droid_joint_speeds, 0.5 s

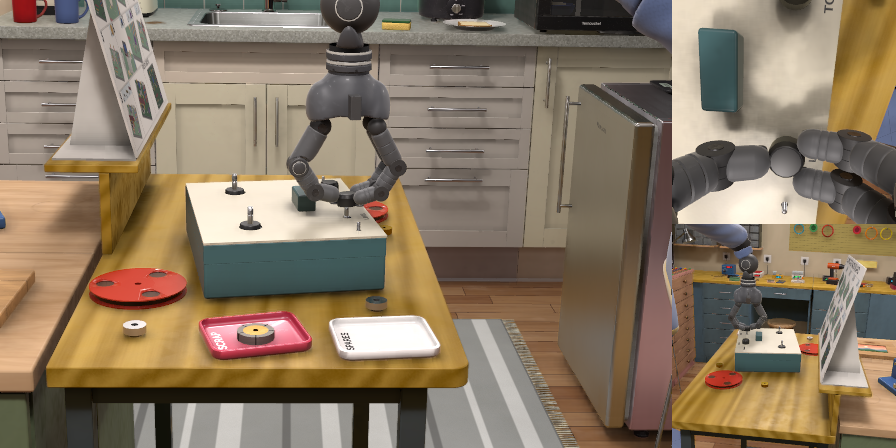R joints 125 21 -111 120 -67 24 -15, 610 4 102, 0 0 -100, -92 -38 0, 16, tips 0 -21 158, 15 18 160, -15 18 160. Torso joints 549. Base. Camera 355 1443 512, 18 -94 -29, -98 -19 2

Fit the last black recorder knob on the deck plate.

[-0.01, 0.00, 0.00, 0.00, 0.00, -0.01, 0.00, 0.99, 0.000, 0.000, 0.000, 0.000, -0.001, -0.002, 0.000, 0.000, 0.000, 0.000, 0.000, 0.000, 0.000]
